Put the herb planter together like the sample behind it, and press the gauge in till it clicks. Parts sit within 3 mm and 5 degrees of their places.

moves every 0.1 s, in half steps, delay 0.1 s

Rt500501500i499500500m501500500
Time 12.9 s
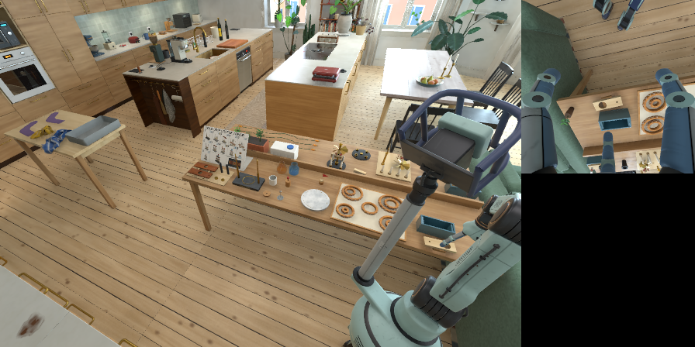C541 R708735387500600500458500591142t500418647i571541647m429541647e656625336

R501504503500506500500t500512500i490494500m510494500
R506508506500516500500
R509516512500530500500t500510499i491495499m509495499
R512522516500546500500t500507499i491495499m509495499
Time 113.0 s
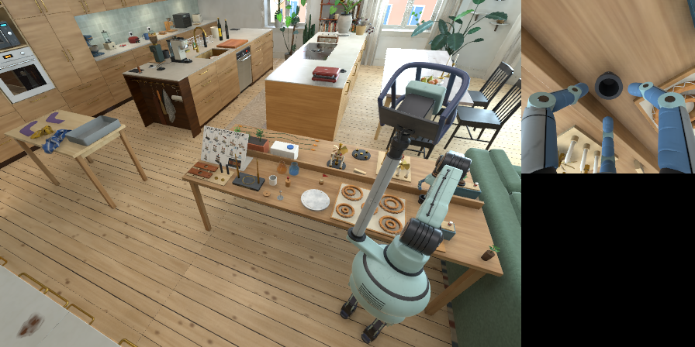C541 R757786513500600500400500504066t500459646i536521646m464520646e712678454

hold
R500500500
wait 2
R501512498
R502526497
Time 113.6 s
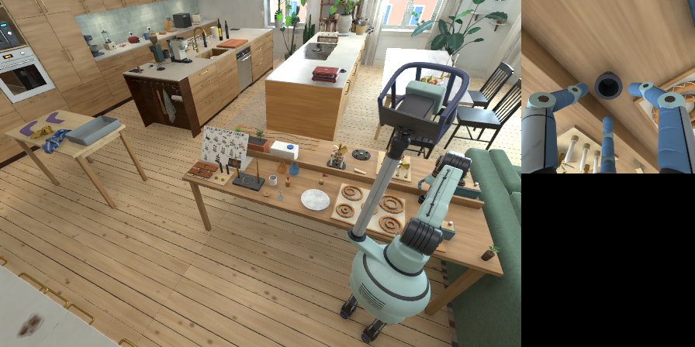C541 R757786513500600500400500504066t500459646i536521646m464520646e712679454

R501536498
R503538499t500504500i496498500m504498500
R500532500
R500524500t500504500i496498500m504498500
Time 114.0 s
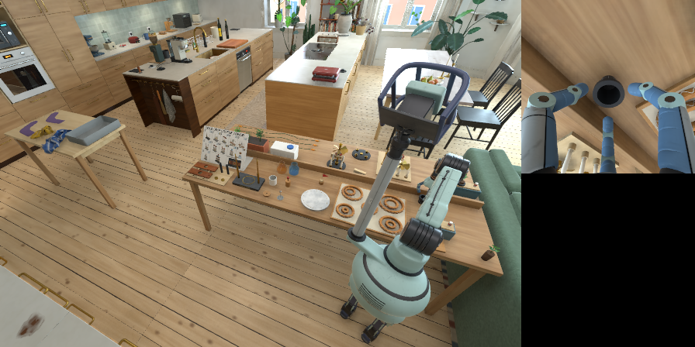C541 R758793513500600500400500504065t500460646i535520646m465520646e713682455

R500510500t500504500i496497500m504498500
Rt500504500i496497500m504498500
R500500500t500504500i496497500m504498500
Rt500504500i496498500m504498500
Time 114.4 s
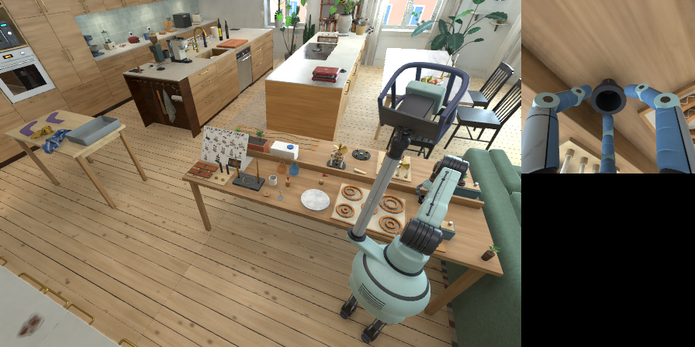C541 R758796512500600500400500504052t500466646i529517647m471517646e714684456

Rt500501500i499500500m501500500
Rt500503499i495497499m504497499
Rt500507498i491494497m509495497
Rt500509497i488493496m511493496
R500498500
R500484500m510494497
R500468500
R499448497
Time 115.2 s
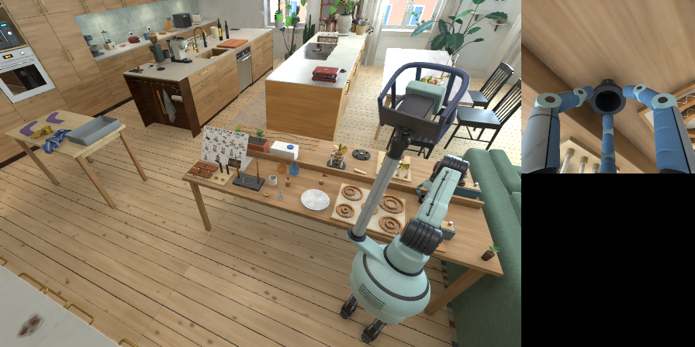C541 R758795513500600500400500504049t500468646i528516646m472516646e713683456

R498434492
R491436476
R482450455
R476464430
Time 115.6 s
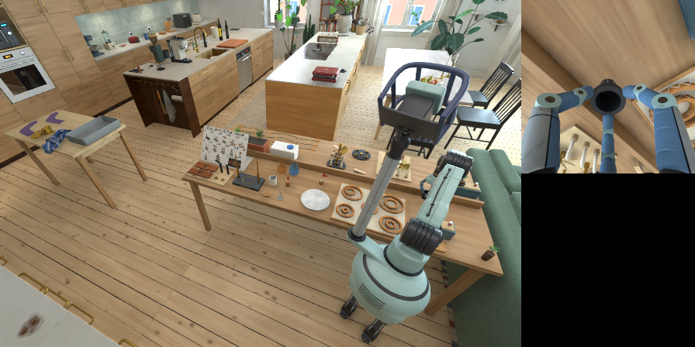C541 R757782510500600501400500504049t500468646i528516646m472516646e711673452

R470476413
R465480405
R466480404
R466480404
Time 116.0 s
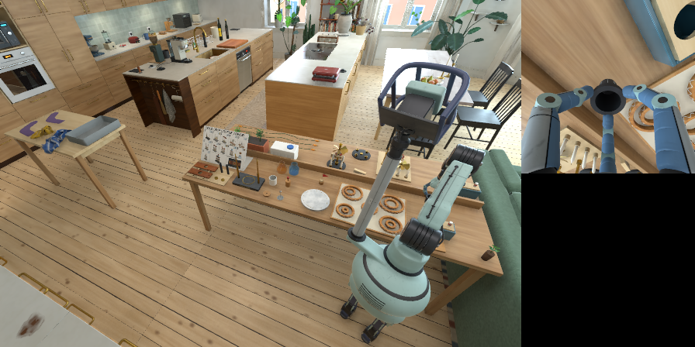C541 R750775490500600501400500504049t500468646i528516646m472516646e706654438

R466482404
R466482407
R469484415
R474488429
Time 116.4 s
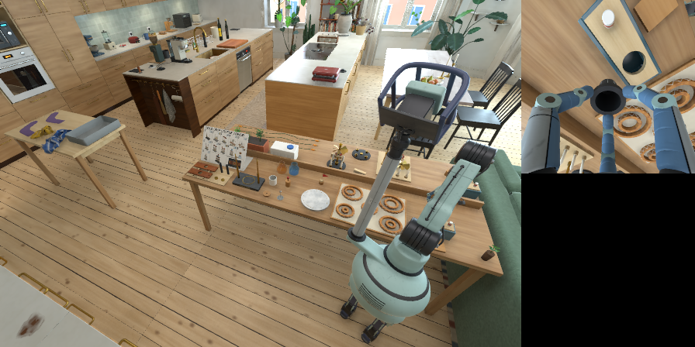C541 R743772471500600501400500504048t500468646i528516646m472516646e701645429

R480496447
R489510468
R495518485
R498514496
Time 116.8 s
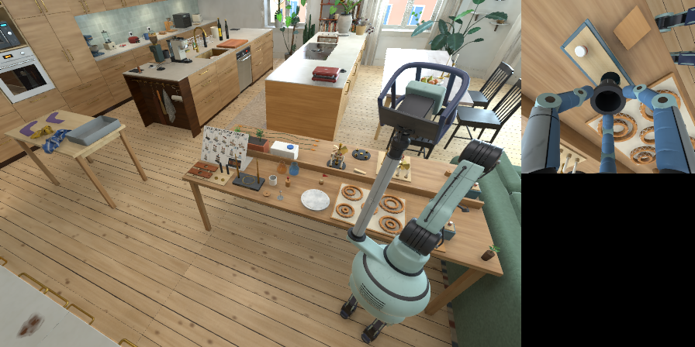C541 R739771459500600501400500504048t500468646i528516646m472516646e698640423

hold
R500500500
hold
hold
Rt500507498i490492496m510495497
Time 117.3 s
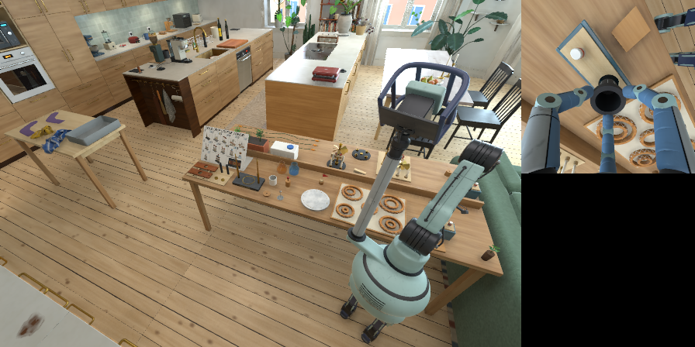C541 R739773459500600500400500504048t500468646i528516646m472516646e699641424

hold
hold
R498512499
R498524499
